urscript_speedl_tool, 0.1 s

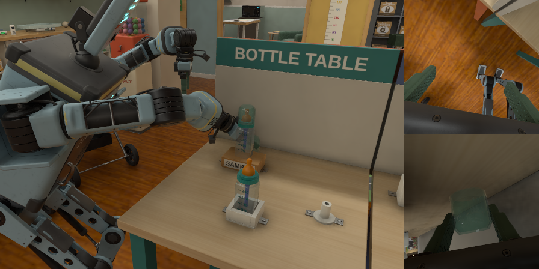R 195 504 1081, 77 61 18, -23 0 97, 55. L -65 357 1269, 0 100 0, -5 0 -100, 110. Base. Camera 540, 0 40 92, 100 -1 0

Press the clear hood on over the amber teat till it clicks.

speedl(in_tool([0.000, 0.000, 0.000, 0.00, 0.00, 0.00]), a=5) # right
rq_move(149) # right
speedl(in_tool([0.000, 0.000, 0.000, 0.00, 0.00, 0.00]), a=5) # left
rq_move(0) # left
set_base([0.000, 0.000, 0.00])
